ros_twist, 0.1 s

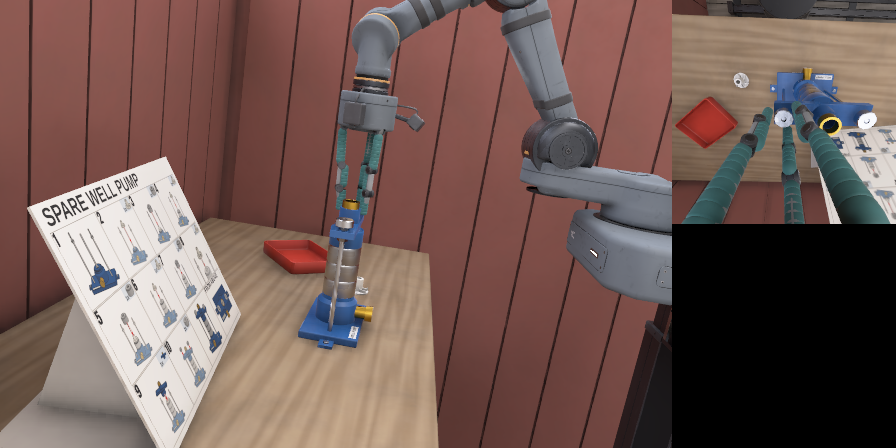R 550 -9 212, 0 0 -100, -70 72 0, 35. Base. Camera 461 1018 410, 11 -97 -23, -98 -14 13

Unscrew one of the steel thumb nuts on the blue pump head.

twist: {linear: {x: -0.004, y: -0.001, z: -0.001}, angular: {x: 0.01, y: 0.01, z: -1.91}}
gripper: {position: 0.036}
cmd_vel: {linear: {x: 0.000, y: 0.000}, angular: {z: 0.00}}
